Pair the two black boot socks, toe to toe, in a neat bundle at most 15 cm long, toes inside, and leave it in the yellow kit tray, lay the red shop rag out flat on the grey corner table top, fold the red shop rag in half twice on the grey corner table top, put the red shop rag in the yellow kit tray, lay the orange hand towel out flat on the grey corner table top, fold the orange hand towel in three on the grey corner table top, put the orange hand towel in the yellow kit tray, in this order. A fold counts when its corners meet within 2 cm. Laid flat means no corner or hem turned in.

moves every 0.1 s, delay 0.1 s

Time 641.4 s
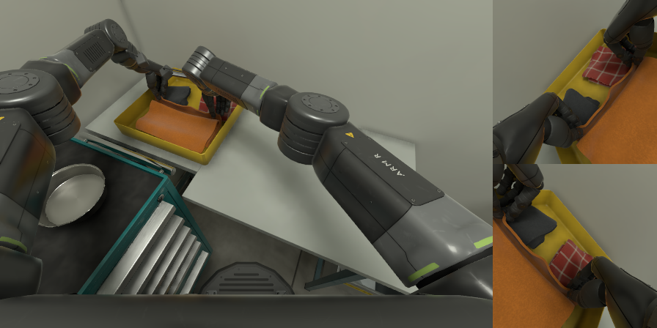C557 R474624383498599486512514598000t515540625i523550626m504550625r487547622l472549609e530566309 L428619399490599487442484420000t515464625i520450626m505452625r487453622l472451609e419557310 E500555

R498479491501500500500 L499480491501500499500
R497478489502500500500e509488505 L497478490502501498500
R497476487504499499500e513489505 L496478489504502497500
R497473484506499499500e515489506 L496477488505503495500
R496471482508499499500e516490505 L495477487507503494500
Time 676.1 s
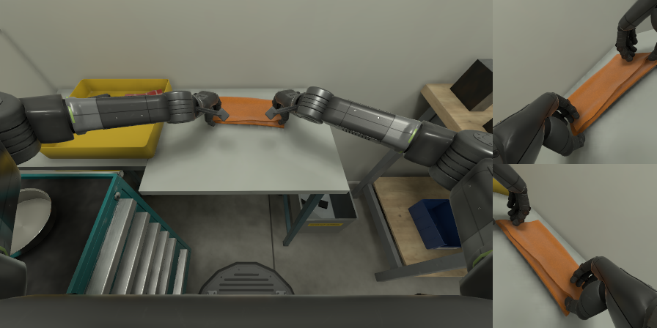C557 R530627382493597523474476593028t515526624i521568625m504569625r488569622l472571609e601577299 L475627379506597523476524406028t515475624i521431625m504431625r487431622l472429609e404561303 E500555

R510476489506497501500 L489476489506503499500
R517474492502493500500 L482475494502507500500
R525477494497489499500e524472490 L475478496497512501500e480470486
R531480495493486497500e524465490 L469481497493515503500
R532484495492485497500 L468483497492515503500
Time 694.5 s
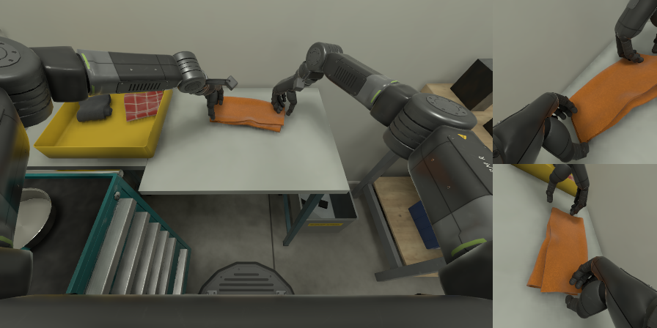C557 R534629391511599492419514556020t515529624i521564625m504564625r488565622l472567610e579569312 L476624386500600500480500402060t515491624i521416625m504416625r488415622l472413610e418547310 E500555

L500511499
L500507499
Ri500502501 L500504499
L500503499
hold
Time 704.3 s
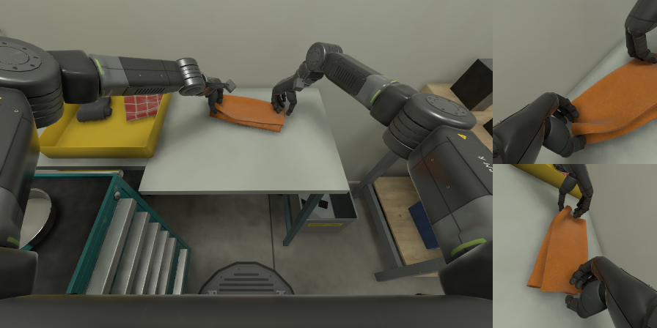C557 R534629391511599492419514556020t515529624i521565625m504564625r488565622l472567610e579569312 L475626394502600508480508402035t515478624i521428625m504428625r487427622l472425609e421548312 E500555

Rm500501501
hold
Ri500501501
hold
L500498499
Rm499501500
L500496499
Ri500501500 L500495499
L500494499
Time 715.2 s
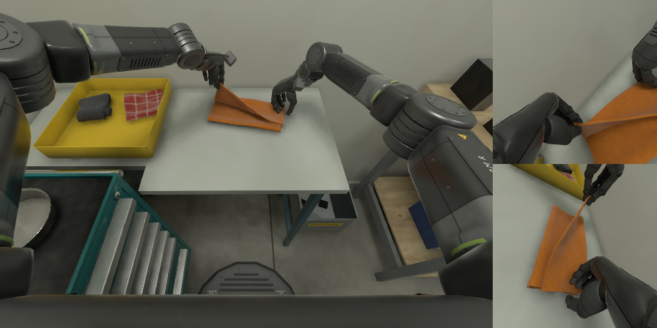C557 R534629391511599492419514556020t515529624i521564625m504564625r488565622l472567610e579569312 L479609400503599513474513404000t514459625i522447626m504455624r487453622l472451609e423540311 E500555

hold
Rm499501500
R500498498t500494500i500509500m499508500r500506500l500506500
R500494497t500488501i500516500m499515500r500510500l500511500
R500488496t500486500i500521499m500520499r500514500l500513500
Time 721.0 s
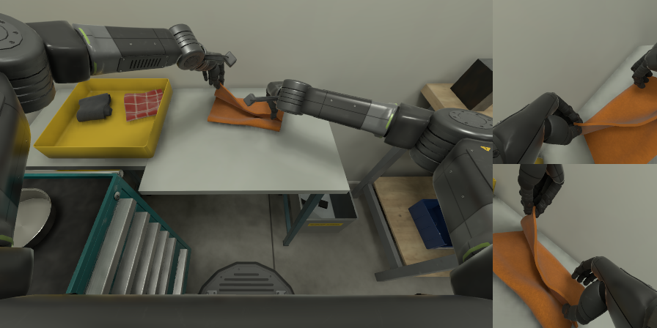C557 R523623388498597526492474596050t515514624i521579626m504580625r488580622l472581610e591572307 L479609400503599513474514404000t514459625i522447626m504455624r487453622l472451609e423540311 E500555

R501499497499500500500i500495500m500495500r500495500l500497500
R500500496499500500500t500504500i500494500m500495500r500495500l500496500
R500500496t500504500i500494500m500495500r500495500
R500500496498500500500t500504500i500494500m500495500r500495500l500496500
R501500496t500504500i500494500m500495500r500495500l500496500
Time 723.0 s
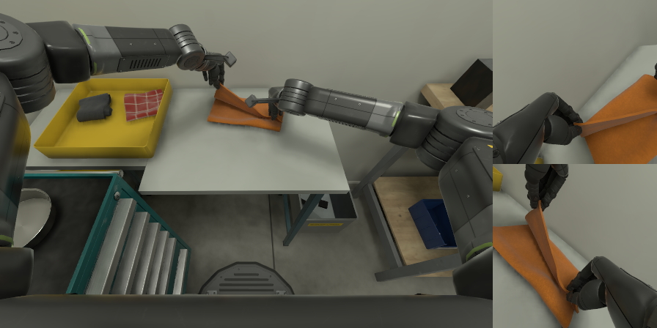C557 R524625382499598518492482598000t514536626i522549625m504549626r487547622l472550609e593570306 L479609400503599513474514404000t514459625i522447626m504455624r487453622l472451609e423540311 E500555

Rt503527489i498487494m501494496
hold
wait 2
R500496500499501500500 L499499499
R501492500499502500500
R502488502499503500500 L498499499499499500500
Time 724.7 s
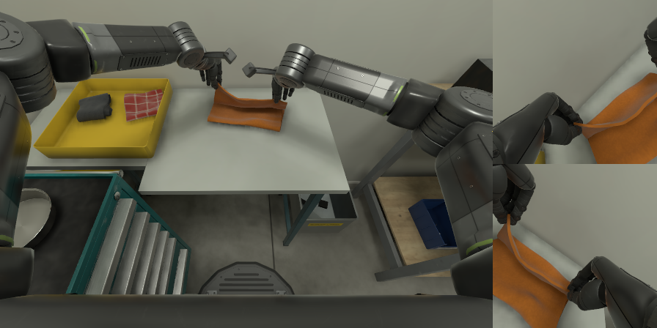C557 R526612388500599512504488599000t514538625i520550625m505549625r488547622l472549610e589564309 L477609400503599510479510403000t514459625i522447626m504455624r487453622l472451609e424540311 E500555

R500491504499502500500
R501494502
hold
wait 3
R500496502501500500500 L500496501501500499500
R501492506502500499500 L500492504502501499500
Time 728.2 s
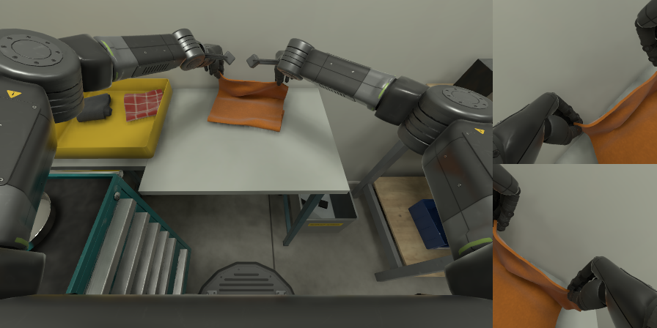C557 R529608405501596529504471596000t514538625i520550625m505549625r488547622l472549610e584564311 L478609413507596528477528407000t514459624i522447627m504455624r487453622l472451609e428546313 E500555

R497503476 L496504476
R496507476500500500500 L496508476501500500500
R496510477501500500500 L496509477
R496511477502500500500 L496511477502500500500
R496512478503500500500 L496512479502500499500
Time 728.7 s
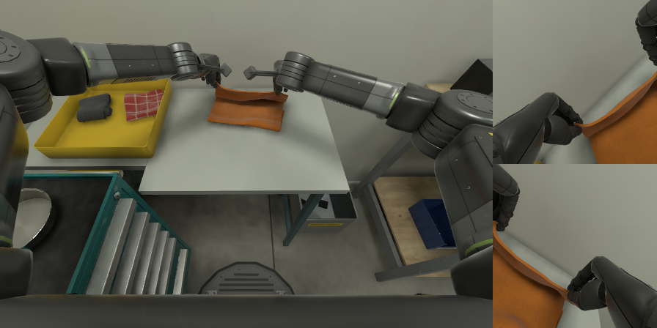C557 R527611394501596528504471596000t514538625i520550625m505549625r488547622l472549610e589566309 L476611403506596528478528407000t514459624i522447627m504455624r487453622l472451609e418544310 E500555

R497513480 L497513481503501499500e486510495
R497514483502500500500 L498513483e489511496
R498514485502500500500 L498514485502500500500e489513495
R498515486502500500500 L498515486502500499500e489516495
R498511488502500500500 L499510489
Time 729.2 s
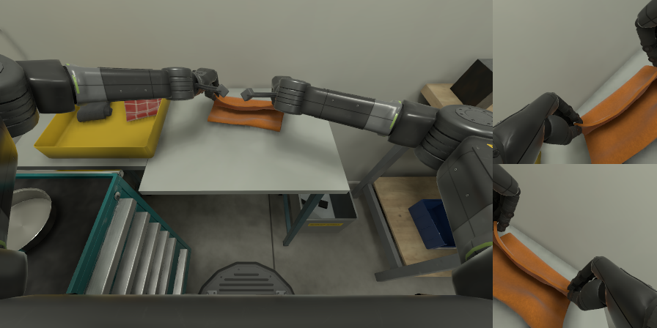C557 R525617386501595532504468595000t514538625i520550625m505549625r488547622l472549610e593571307 L474618394507595531478532408000t514459624i522446627m504455624r487453622l472451609e411550307 E500555

R499509491 L499508491
R500504495
R500501497
hold
hold
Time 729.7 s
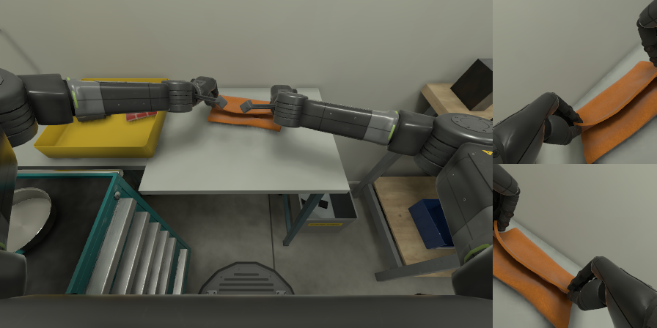C557 R525621382501594534504466594000t514538625i520550625m505549625r488547622l472549610e593573306 L474621391508594533478534408000t514459624i522446627m504455624r487453622l472451609e408553306 E500555

L500499498501500500500
hold
hold
hold
R500501498e499497501 L500501499499500500500
R500503497 L500503498
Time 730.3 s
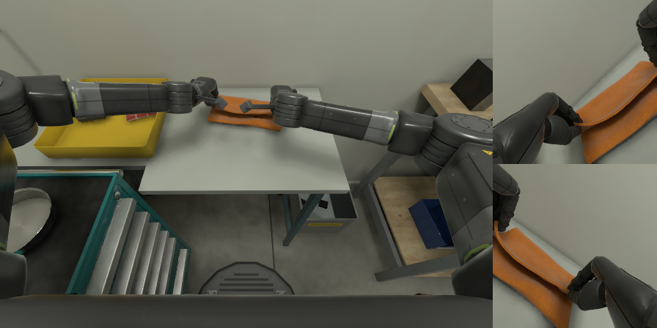C557 R525621382501594534504466594000t514538625i520550625m505549625r488547622l472549610e593573306 L474621391508594533478534409000t514459624i522446627m504455624r487453622l472451609e408554306 E500555

R500507495499500500500 L500506497498500501500
R499509494498500500500 L500508495498500501500
R499510494497500500500 L500509496498500501500
R499509495497500500500 L500509496497500501500
R500509497496500500500 L500508498497500501500
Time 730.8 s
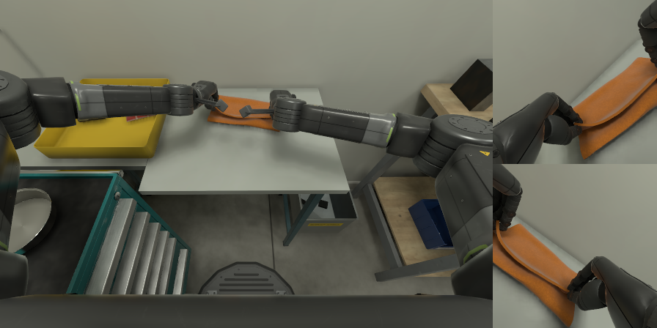C557 R524625381501595532504468595000t514538625i520550625m505549625r488547622l472549610e593574305 L474625390507595530478531408000t514459624i522446627m504455624r487453622l472451609e409555306 E500555

R500508498496500500500 L500507499496500501500
R501506499497500500500 L500506499
R500504499498500500500 L500504499498500501500
L500502499
L500500500499500500500
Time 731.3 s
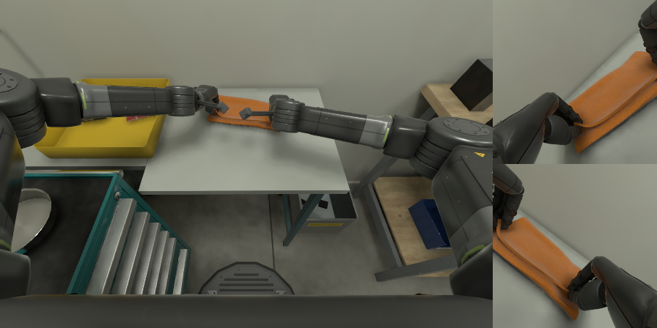C557 R524629380501596527504473596000t514538625i520550625m505549625r488547622l472549610e592575305 L474629390506596526477526406000t514459624i522446627m504455624r487453622l472451609e411555307 E500555

hold
hold
hold
hold
R501499498497500501500t503524490m500494497 L500499499497500501500m500501499
R501498497494500501500t502514494i500495498m500501499r499507501l499506501 L500499499495500502500t502491496i498505498m500494501r499493501l499494501
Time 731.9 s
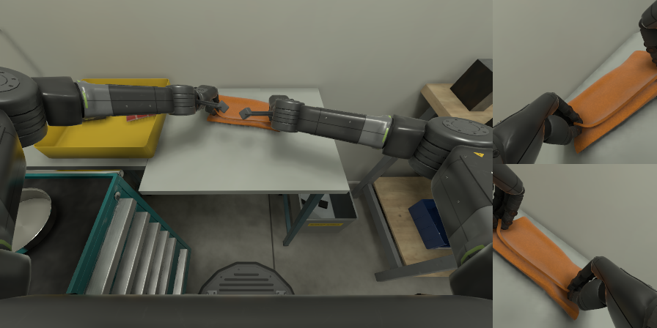C557 R524629380501597526504474596000t514538625i520550625m505549625r488547622l472549610e592575306 L474629390506597525477525406000t514459624i522446627m504455624r487453622l472451609e411554308 E500555

R501497497492500501500t501495499i501512501m500511500r499518501l498515501 L500498499493500502500t501508499i499489500m499486502r499484501l498483501
R500498497492500500500t501482500i501519501m500522501r500524500l500522500 L500497499492500502500t501521500i499481499m500475502r499476500l499475500
R499498497492500500500t501479500i500521500m500520501r500516499l501520499 L500497499492500502500t501524501i499481499r500483500l500482500
R499498497492500500500i500516499m500513500r501508499 L500497498493500502500t500517501i500486499m501487500r502492499l501491499
R500497497492500500500t500490499m500507499r501506499l501507499 L499498497493500502500t500506500i500495500m501493500r501494499l502494499
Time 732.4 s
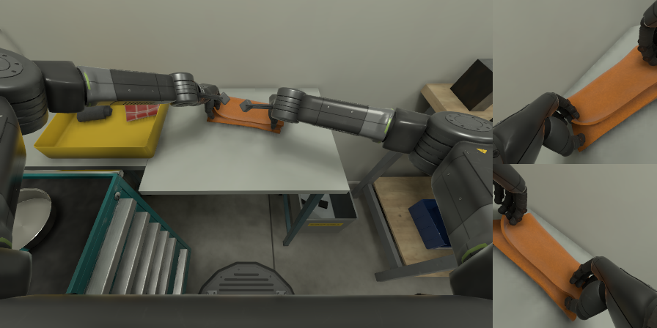C557 R524629378501599514504486599032t515523624i521569626m504570626r487569622l472573610e591573306 L473629389503599513477513404034t515478624i521428626m504431626r486430622l471428610e415549309 E500555

R500497496493500501500t500494500i500503500 L499497496493500502500i500499500m500496500l501496499e505498502
R500497496495500501500m500502500r500504500 L499497496495500501500e502500501
R500499496t500501500e500496501 L500498495
R500499496t500503501 L499499495
R500499495t500505500i500497499r500496500l500495500 L499499495
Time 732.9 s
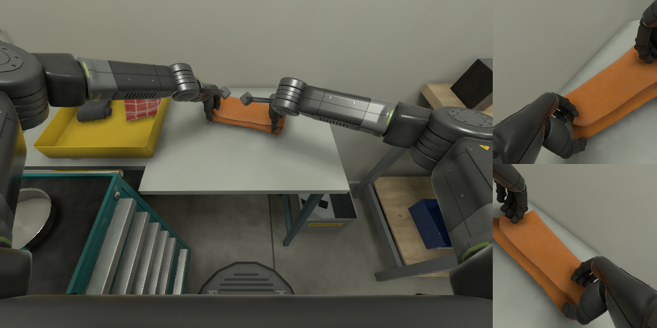C557 R524628377500600505504495600043t515516624i521575626m504574625r488575622l472577609e591572307 L473628388501600505476505403041t515481624i521425626m504426626r487425621l472423609e417547310 E500555

R500499495t500508499i500495499m500498500r500494500l500494500 L499499495
R500499495t500509499i500494499r500494500l500494500 L499499496
Rt500505500i500497500r500496500 L500498497
R500499498t500501500m500498500r500497500l500497500
Ri500499500m500498500r500497500l500497500
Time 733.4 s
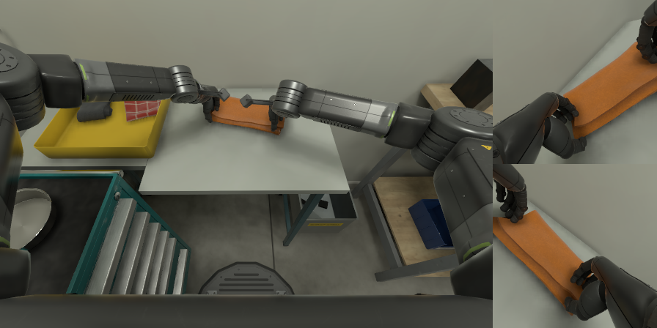C557 R524628375500600505504495600030t515526624i521569625m504572625r488568622l472570609e591571307 L473628386501600505477505403041t515481624i521425626m504426626r487425621l472423609e416547309 E500555

Rm500498500r500497500l500497500
Rt500499500
R500497499t500497501i500502501m500502501r500502500l500501501 L500498499t500505500i500495500m500495500r500495500l500495500
R500495499t500487502i500513502m500511501r500513502l500511501 L500495499t500510500i500490500m500489500r500489500l500489500
R500490499t500477501i500523501m500517501r500525501l499522500 L500490499t500515500i500485500m500485500r500485500l500485499
R500485499t500477500i500524500m500521500r500527500l500525496 L501484499t500517500i500484500m500483500r500484500l500485497
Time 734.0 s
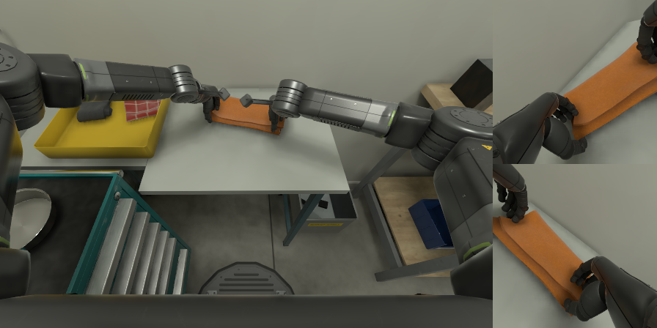C557 R524628375500600505504495600037t515521625i521572626m504574626r488569622l472571610e591571307 L473628386501600505476505403050t515485624i521421626m504421626r487420621l472418609e415547309 E500555

R499481500500498499500i500515499m500515499l501517496 L503480498498501500500r500489500
R498481501499495499500l501508497 L505477499496503501500
R496484502498491500500r500503499 L508479500495505502500
R495487504497488500500m500501500l500502499 L511485500494507503500
R493488505496485500500 L511495499494507502500
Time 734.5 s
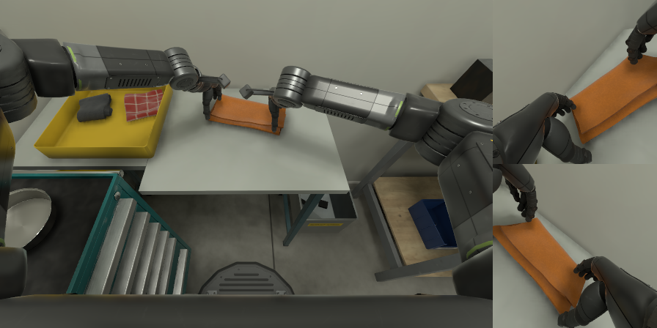C557 R523621376500600504499496600083t515498625i521595626m504595625r488596622l472596606e592567308 L474619386500600501473501404083t515502624i521405626m504404626r487404622l472404607e416542309 E500555

R492489506496483499500 L508506499496505501500
R491491505496483499500 L504513499
R492494505496484499500e494492504 L501512499499501500500
R493501503496487500500 L500506499e504501501
R496509502498491500500 Le503500501
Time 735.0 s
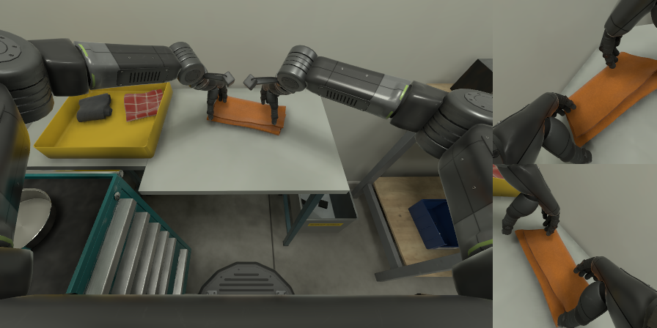C557 R520617378502600497473503596083t515498625i521596626m504596625r487597622l472597606e590564309 L477622386498600495466495406083t515502624i521405626m504404626r487404622l472404607e420545311 E500555

R498514500
R500514499
R500509499500500500500
hold
hold
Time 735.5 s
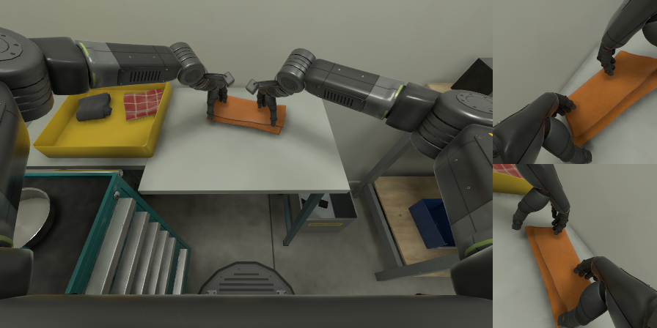C557 R519621379502600495465505594083t515498625i521596626m504596625r487597622l472597606e589565309 L477622386498600495466494406083t515502624i521405626m504404626r487404622l472404607e420544311 E500555

hold
R503502496 L504502497
R507505492 L509505495
R511509489 L514510493
R512511489 L515512493
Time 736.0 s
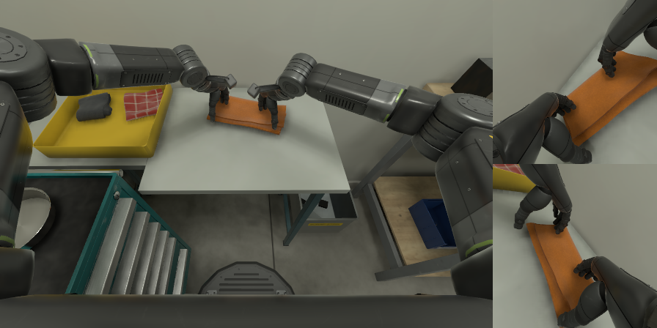C557 R521624377502600495465505594083t515498625i521596626m504596625r487597622l472597606e591567308 L480624385498600495466494406083t515502624i521405626m504404626r487404622l472404607e422544311 E500555

R508513492 L511513495
R503512495 L505512496
R498509495 L499509495
R495506491 L495505489
R491503480 L489503477e484491494
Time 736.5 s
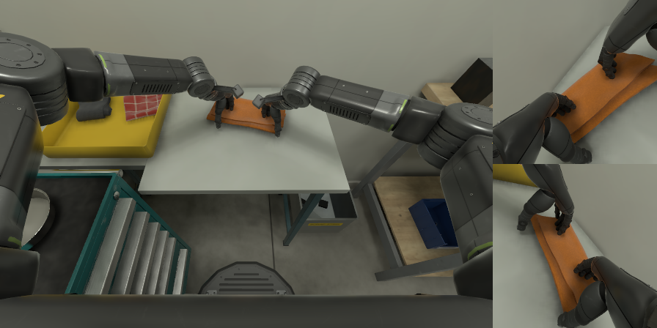C557 R522629374502600496465505594083t515498625i521596626m504596625r487597622l472597606e593569306 L483629383498600495466495406084t515502624i521404626m504403625r487404622l472404607e423547312 E500555

R487502470 L484502465m500501500
R483502463e502501498 L481501457i500501500m501502500
R482502460 L480501454
R481501460i501499500 L480501453
R481502459 L480502453m500502500
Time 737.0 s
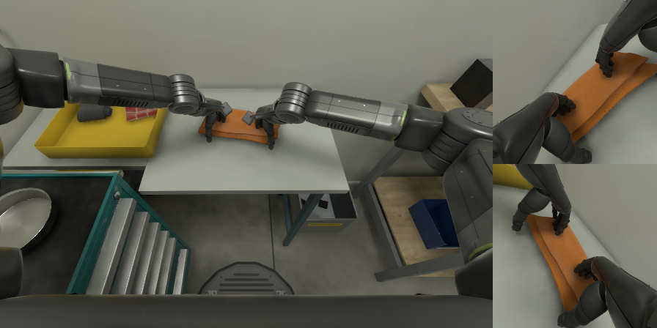C557 R515629359502600496465504594084t515498625i521596626m504597625r487597622l472597606e595571306 L475629365498600496466496406084t515502624i521403625m504403625r487404622l472404607e409542306 E500555

R481501459 L480501452
R482501459m500498500 L480501452m500502500e469499479
R482501459e493505502 L480501452i500502500m500502500e470502478
R482502459e491504503 L481501453e468510475
R481501460e488503504 L481501453
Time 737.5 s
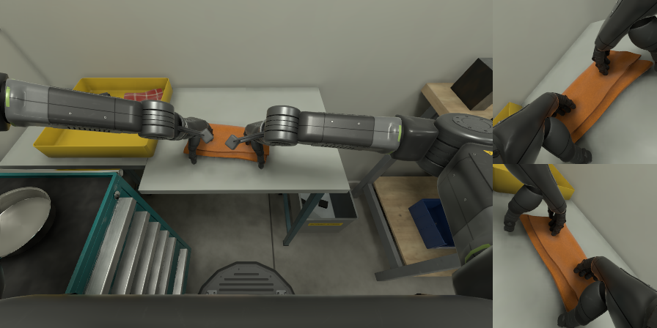C557 R507629343502600496465504594083t515498625i521596625m504596625r487597622l472597606e594574306 L467629346499600496466496406083t515502624i521404625m504404625r487404622l472404607e396542298 E500555

R481502460 L480502453
R482501460499500500500 L481501454
R484502462500500501500 L482502457500500500500m500501501
R489504471505500502500 L486504466505500498500
R494507480510499503500 L491507477511500496500
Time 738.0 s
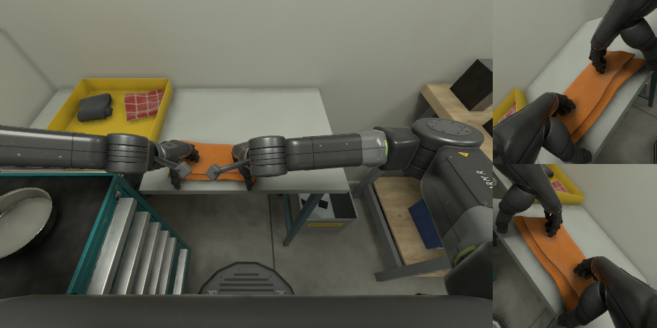C557 R499630326501600497465503594083t515498625i521595625m504596625r488597622l472597606e588577307 L459629326499600497466497406083t515502624i521404625m504404625r487404622l472404607e383547285 E500555

R498509489515499505500 L495509487515499495500
R500511494518500507500e505518490 L498510493518499494500
R502511496520500508500e506518489 L499511495519500493500
R502511497519500507500m500498501e506520488 L499511496519500493500
R501510497516500506500i500501499e504519488 L500509497516500494500i500502501
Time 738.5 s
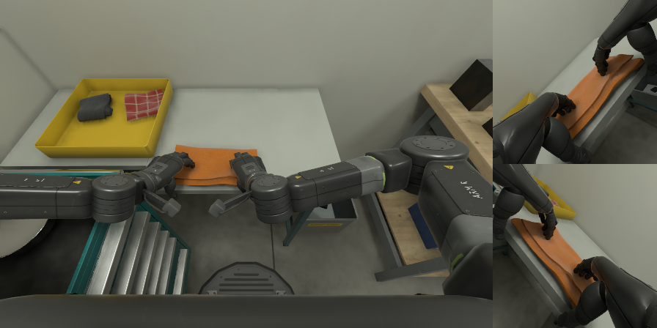C557 R498633323491596525466473590083t515498625i521595626m504596625r487597622l472597606e588585304 L457633323509597525468526409083t515502624i521404625m504404626r487404622l472404607e375559273 E500555

R501508498512500504500 L500507497512500495500
R501505499507500503500 Lm499502500
L500503499502500499500i500503500
Rm500498500
Ri500500501 Lm500502500
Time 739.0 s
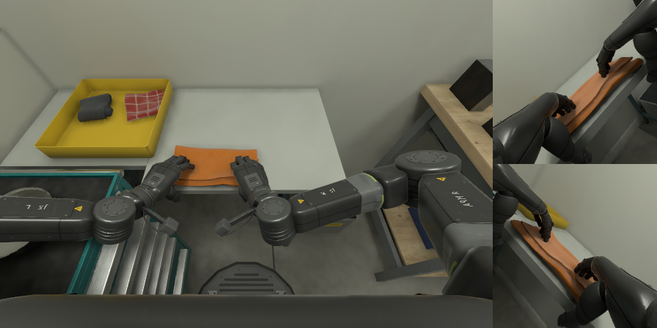C557 R498635323485591539468458585084t515498625i521596624m504596626r487597622l472597606e590591300 L457635322514591538470541414083t515502624i521404625m503404625r487404622l472404607e374566268 E500555

hold
R501501499t500504500i500492501m500495500r500495500l500499501 Lt500495500i500506500m500505500r500505500l500505502
R501500499i500494500 L501500499
R500500498r500495500l500498501 L501500498i500506500r500505500l500505502
R500500497t500503500i500495500m500495500r500495500l500495502 L502499497t500496500i500507500m500505500r500505500l500505501
R500500497t500503500i500494500m500495500r500495500l500495502 L502500497t500496500i500507500m501505500r500505500l500505500
R500500497t500503500i500494500m500495500r500495500 L502499497t500496500i500507500m501505500r500505500l500504500
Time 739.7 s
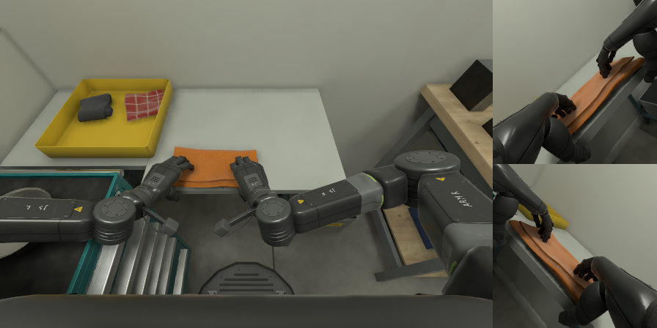C557 R497635322485591539468458585074t515503625i521591625m504592625r488591621l472593608e589591300 L457635322514591538470541414072t515496624i521410625m503409625r487410621l473413610e374566268 E500555

R500500497t500503500i500494500m500495500r500495500l500496501 L502500497t500496500i500507501m500505500r500505500l500504500
R500499497t500503500i500494501m500495500r500495500l500496500 L502499497t500496500i500507501m500505500r500505500l500505500
R500499497t500503500i500493501m500495500r500495500l500496500 L501500497t500496500m500505500r500505500
R500499497t500503500i500494500m500495500r500495500l500496500 L501499497t500496500m500505500r500505500l500504500
R499500497t500503500i500496500m500495500r500495500l500495500 L501500497t500496500i500504500m500505500r500505500l500504500
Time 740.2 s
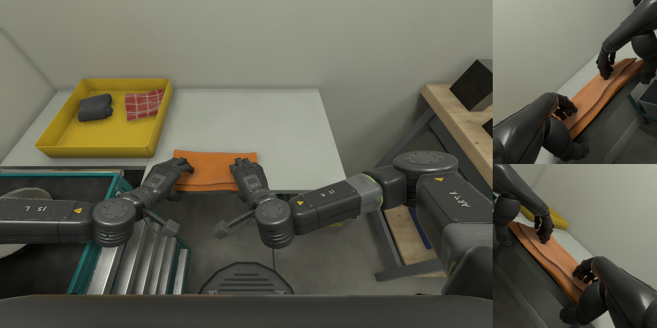C557 R497634321485591539468458585065t515507625i521585626m504587625r488584621l472586609e589591300 L458634321514591538470541414061t515491624i521415626m504414625r487416621l473419609e374566268 E500555

R499500497t500504500i500496500m500495500r500495500l500495500 L502500497t500496500m500505500r500505500l500505500
R500500497i500495500m500495500r500495500l500496500 L502500497t500496500i500504500m500505500r500505500l500504500
R500499497t500504500m500495500r500495500l500496500 L502499497t500496500i500504500m500505500r500505500l500505500
R500499497t500504500i500495500m500495500r500495500l500495500 L502499497t500496500i500504500m500505500r500505500l500505500
R500499497t500504500i500495500m500495500r500495500 L502499497t500496500i500505500m500505500r500505500l500505500
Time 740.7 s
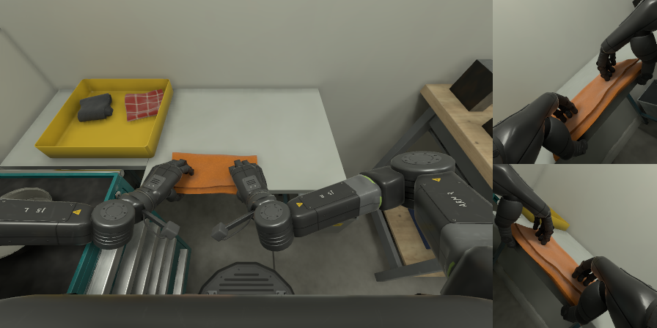C557 R497634320485591539468458585055t515511625i521581626m504581625r488578622l472579609e588592301 L458633320514591538470541414051t515485624i521418626m504419625r487423622l472426609e374566268 E500555

R500499497t500504500i500495500m500495500r500495500l500495500 L502499497t500496500i500505500m500505500r500505500l500505500
R501499497t500505500i500495500m500495500r500495500l500495500 L501499497t500496500i500505500m500505500r500505500l500505500
R502498497t500505500i500494500m500495500r500495500l500495500 L500498497t500496500i500506500m500505500r500505500l500505500
R502498497t500505500i500494500m500495500r500495500l500495500 L499497497t500496500i500506500m500505500r500506500l500505500
R503497498t500505500i500494500m500495500r500494500l500495500 L499497496t500495500i500507500m500505500r500506500l500505500
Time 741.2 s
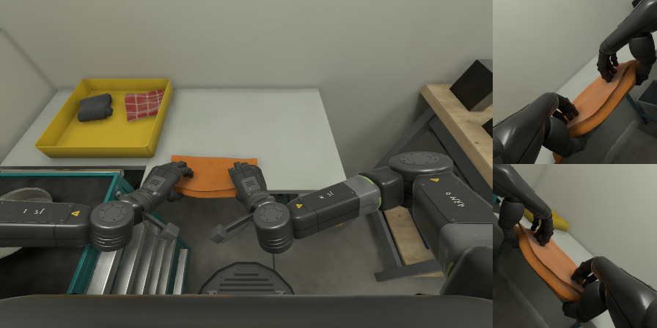C557 R496633319485591539468459585042t515518625i521575626m504575625r488571622l472571609e588592301 L459633319514591538470541414039t515479625i521424626m504426625r487429622l472434609e373566267 E500555

R502497498t500505500i500494500m500494500r500494500l500495500 L499497497t500495500i500507500m500505500r500506500l500505500
R503497498t499505500i500493500m500494500r500494500l500495500 L499497497t500495500i500508500m500505500r500506500l500506500
R502497497t499506500i500493500m500494500r500494500l500494500 L499497498t500495500i500508499m500505500r500506500l500506500
R503496497t500506499i500492499m500494499r500494500l500494500e500496503 L500496497t500495500i500508499m500506500r500506500l500506500
R502496497t500506499i500492499m500494499r500494499l500494500e499496503 L500496497t500495500i500508500m500506500r500506499l501506500e499496500
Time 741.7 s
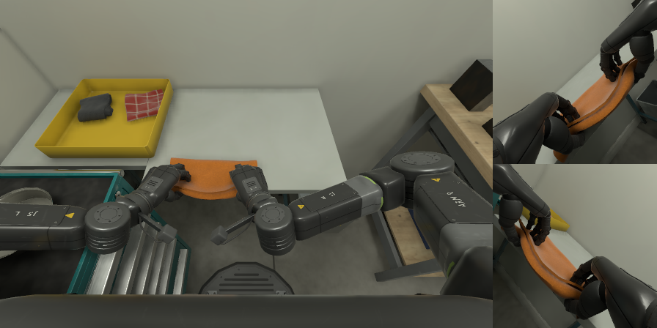C557 R497631317485591538468459585027t515525625i521566626m504568626r488563622l472563609e588592301 L458631317514591538470540414025t515473625i521434626m504432626r487438622l472443609e373565266 E500555

R502496498t500505500i500493500m500494500r500494499l501494500e500497502 L500496497t500495500i500506500m500506500r500507499l501506500
R502497498t500504500i500494500m500495500r500494500l501494500 L499496498t500494500i500507500m500506500r500506500l501505500
R503497497t500504500i500493499m500495500r500495500l500494500 L500497497t499494500i500508499m500506500r500505500
R502497497t500506500i500492499m500494500r500495500l500494500 L500496498t499493499i500509499m500506499r500505500
R502497498i500492499m500495500r500494500l500495500 L500497498t499491499i499510498m500507499r500506500
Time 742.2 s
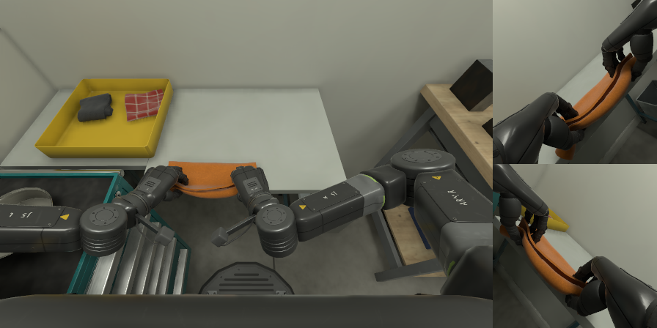C557 R497630316485591538468459585013t515531625i521558626m504560625r487554622l472554610e588591301 L458630316514592538470540414011t516467625i522441627m504441626r487447622l473451610e372564265 E500555

Rt500507500i499492499m500494500r500495500 Lt500495499i499505499m500507500
Ri499496498m500494499r500495500 Lm501507499
Rt499504499m500493499 Lm501508498
Rm501492499 Lt500487497i499509498m501504498
Rt500508498i500495499m501497499 Lt501476492i499514495m500506496
